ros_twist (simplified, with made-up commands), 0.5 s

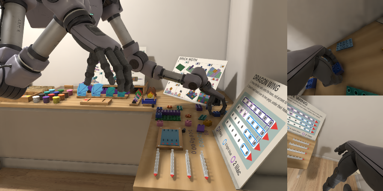R 451 -330 307, 0 0 -100, 100 0 0, 96, tips 15 -12 123, 26 105 124, 5 106 125, -16 106 122, -40 102 103. L 555 454 21, 0 0 -100, -81 -59 0, 41, tips 15 -18 124, 23 -75 125, 5 -75 125, -11 -40 66, -27 -38 59. Base. Camera 785 -767 414, -46 85 -25, 88 48 -1

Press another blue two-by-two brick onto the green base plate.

right_twist: {linear: {x: 0.000, y: 0.000, z: 0.000}, angular: {x: 0.00, y: 0.00, z: 0.00}}
right_gripper: {position: 0.096}
right_thumb: {thumb_x: 0.000, thumb_y: 0.000, thumb_z: 0.000}
right_index: {index_x: 0.000, index_y: 0.000, index_z: 0.000}
right_middle: {middle_x: 0.000, middle_y: 0.000, middle_z: 0.000}
right_ring: {ring_x: 0.000, ring_y: 0.000, ring_z: 0.000}
right_little: {little_x: 0.000, little_y: 0.000, little_z: 0.000}
left_twist: {linear: {x: 0.000, y: 0.000, z: 0.000}, angular: {x: 0.00, y: 0.00, z: 0.00}}
left_gripper: {position: 0.029}
left_thumb: {thumb_x: 0.000, thumb_y: -0.013, thumb_z: 0.000}
left_index: {index_x: -0.001, index_y: 0.012, index_z: 0.000}
left_middle: {middle_x: 0.000, middle_y: 0.013, middle_z: 0.000}
left_ring: {ring_x: 0.000, ring_y: 0.000, ring_z: 0.000}
left_little: {little_x: 0.000, little_y: 0.000, little_z: 0.000}
cmd_vel: {linear: {x: 0.000, y: 0.000}, angular: {z: 0.000}}
